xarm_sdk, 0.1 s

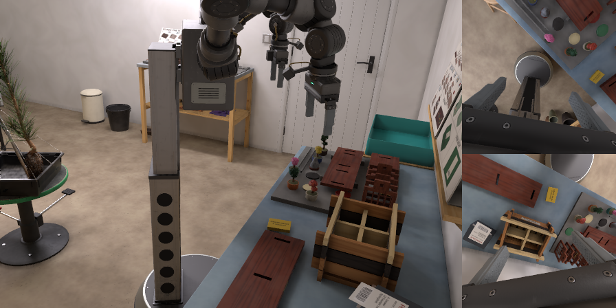R 316 -510 417, 8 10 -99, -9 99 9, 110. L 317 -5 408, 0 0 -100, 0 -100 0, 110. Base. Camera -35 -1434 732, 12 91 -40, 99 -11 4
right.set_servo_cartesian([315.5, -510.0, 417.0, 175.0, 5.3, -175.1])
right.set_gripper_position(850)
left.set_servo_cartesian([317.1, -5.0, 408.0, 180.0, 0.0, 0.1])
left.set_gripper_position(850)
base.move(0.0, 0.0, 0.0)

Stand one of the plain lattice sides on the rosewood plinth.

right.set_servo_cartesian([313.4, -512.5, 413.6, 172.5, 9.4, -171.4])
left.set_servo_cartesian([316.9, -5.2, 407.9, 180.0, 0.0, 0.0])
